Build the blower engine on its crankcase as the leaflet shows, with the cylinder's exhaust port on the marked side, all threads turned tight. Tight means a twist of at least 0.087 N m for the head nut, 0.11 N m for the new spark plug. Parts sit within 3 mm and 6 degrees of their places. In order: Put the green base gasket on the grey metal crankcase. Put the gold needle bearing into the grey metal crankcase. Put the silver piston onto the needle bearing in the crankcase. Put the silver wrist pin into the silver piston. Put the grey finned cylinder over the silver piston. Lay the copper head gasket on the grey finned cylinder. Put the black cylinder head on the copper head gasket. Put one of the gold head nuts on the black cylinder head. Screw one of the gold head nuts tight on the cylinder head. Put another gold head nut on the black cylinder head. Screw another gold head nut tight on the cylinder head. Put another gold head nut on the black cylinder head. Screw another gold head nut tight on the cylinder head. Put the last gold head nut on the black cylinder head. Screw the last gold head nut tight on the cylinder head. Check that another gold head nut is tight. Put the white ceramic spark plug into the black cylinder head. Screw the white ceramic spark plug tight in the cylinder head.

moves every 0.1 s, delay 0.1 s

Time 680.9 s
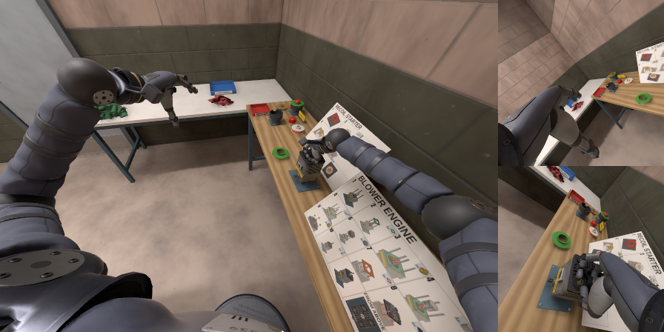C546 R570633385501600500504500600000t509535606i527555607m507545570r490541562l478541556e600577287 L453560365517588544469547417096t515513623i524394624m506394626r490460566l478461560e382579293

Rt505505499
Rt505504499
Rt506504498
Ri497495496
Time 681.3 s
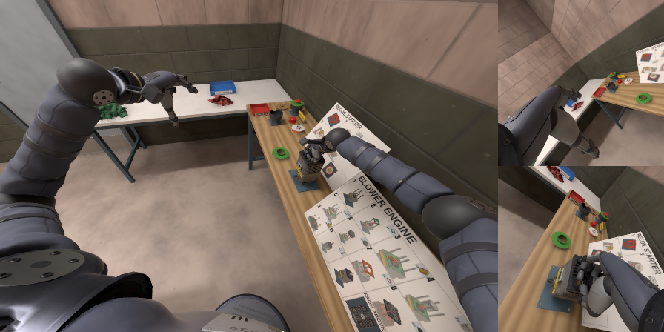C546 R570633385501600500504500600000t511537607i524554609m507545570r490541562l478541556e600577287 L453560365517588544469547417096t515513623i524394624m506394626r490460566l478461560e382579293

Rt506504497
Rt506505497i496495496
Rt506505497
hold
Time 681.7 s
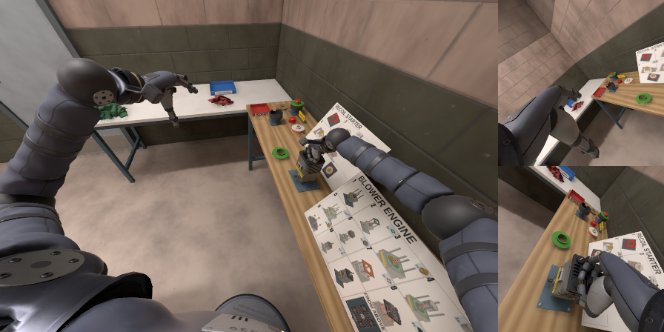C546 R570633385500600500504500600000t515535607i521555608m507545570r490541562l478541556e600577287 L453560365517588544469547417096t515513623i524394624m506394626r490460566l478461560e382579293

Rt504506497i500494497
Rt502499500i499500500
Rt502498499i499504499
Rt501497499i499505499
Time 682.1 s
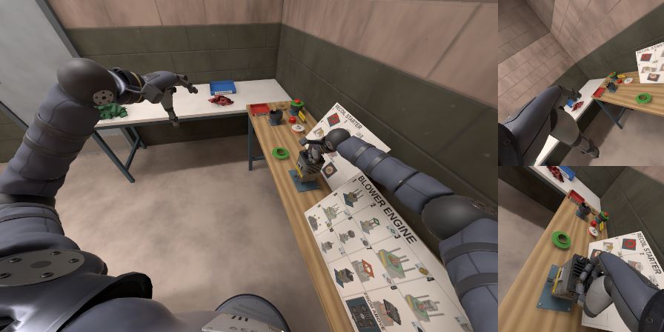C546 R570633385500600500504500600002t518534607i519556608m507545570r490541562l478541556e600577287 L453560365517588544469547417096t515513623i524394624m506394626r490460566l478461560e382579293

Rt498498499i501503499
Rt494500500i505501500
Rt491501500i509498500
Rt491502500i508497500
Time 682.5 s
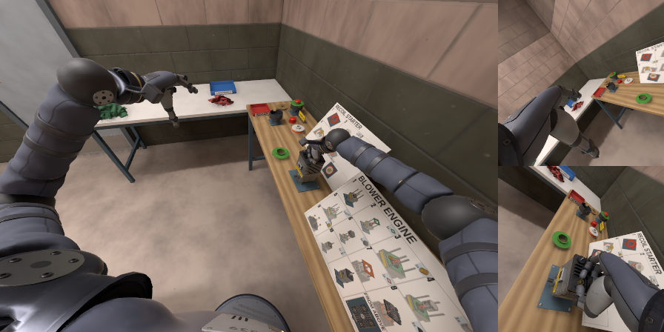C546 R570633385501600500504500600005t515532606i521560607m507545570r490541562l478541556e600577287 L453560365517588544469547417096t515513623i524394624m506394626r490460566l478461560e382579293

Rt495503500i504495500
Rt501505500i499494499
Rt505508499i496492498
Rt506506499i496493498
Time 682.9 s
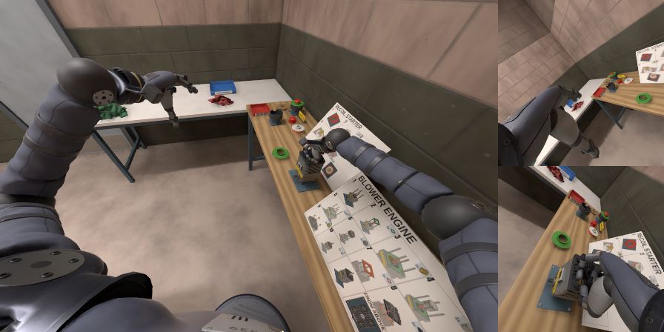C546 R570633385501600500504500600000t510536606i526554607m507545570r490541562l478541556e600577287 L453560365517588544469547417096t515513623i524394624m506394626r490460566l478461560e382579293

Ri496495498
Rt505504498
hold
Rt505505497i496495496
